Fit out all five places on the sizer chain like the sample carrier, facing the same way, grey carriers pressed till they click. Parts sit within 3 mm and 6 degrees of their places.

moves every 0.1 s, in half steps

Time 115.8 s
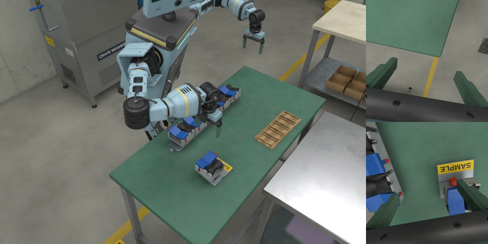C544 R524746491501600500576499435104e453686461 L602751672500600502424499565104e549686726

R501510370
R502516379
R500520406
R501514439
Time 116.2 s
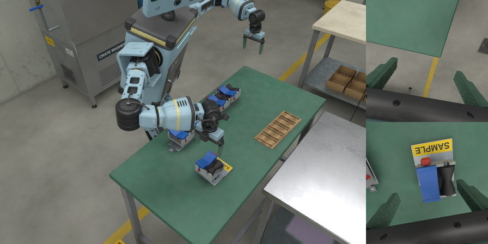C544 R523749470501600500576499435104e446688461 L603751672500600502424499565104e549685726

R502508471
R502502490
hold
hold
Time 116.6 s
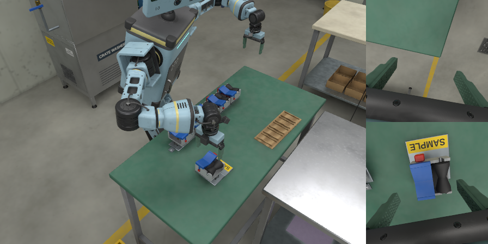C544 R524749466501600499576499435104e446688461 L603751672500600502424499565104e549685726

hold
hold
hold
hold
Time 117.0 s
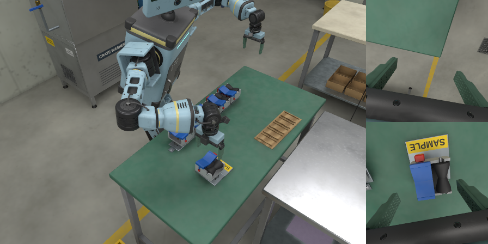C544 R524749466501600499576499435104e446688461 L603751672500600502424499565104e549685726

hold
